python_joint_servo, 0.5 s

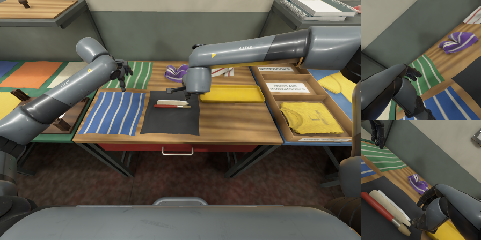R joints 95 52 -95 105 -130 59 -93, 581 -29 863, 16 1 -99, 99 6 16, 29, tips 17 24 124, 26 70 125, 6 69 125, -15 69 121. L joints 38 59 -36 105 44 -71 45, 653 259 877, 1 0 -100, -100 0 -1, 96, tips 17 12 122, 29 -105 124, 6 -106 124, -18 -106 121. Torso joints 560. Base. Head 0 55. Camera 122 0 1304, 57 0 -82, 0 -100 0
right.servo_j([1.660, 0.912, -1.650, 1.830, -2.265, 1.035, -1.622])
right.gripper.move(0.029)
right.move_thumb(0.017, 0.024, 0.124)
right.move_index(0.026, 0.070, 0.125)
right.move_middle(0.006, 0.069, 0.125)
right.move_ring(-0.015, 0.069, 0.121)
left.servo_j([0.671, 1.026, -0.631, 1.827, 0.772, -1.234, 0.786])
left.gripper.move(0.096)
left.move_thumb(0.017, 0.012, 0.122)
left.move_index(0.029, -0.105, 0.124)
left.move_middle(0.006, -0.106, 0.124)
left.move_ring(-0.018, -0.106, 0.121)
torso.move(0.560)
base.move(0.000, 0.000, 0.000)
head.move(-0.001, 0.959)

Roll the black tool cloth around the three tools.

right.servo_j([1.644, 0.900, -1.638, 1.703, -2.127, 0.980, -1.751])
right.gripper.move(0.031)
right.move_thumb(0.017, 0.023, 0.124)
right.move_index(0.026, 0.071, 0.125)
right.move_middle(0.006, 0.070, 0.124)
right.move_ring(-0.015, 0.070, 0.121)
left.servo_j([0.700, 0.961, -0.666, 1.830, 0.727, -1.264, 0.840])
left.gripper.move(0.087)
left.move_thumb(0.017, 0.005, 0.123)
left.move_index(0.028, -0.098, 0.125)
left.move_middle(0.006, -0.100, 0.125)
left.move_ring(-0.018, -0.099, 0.121)
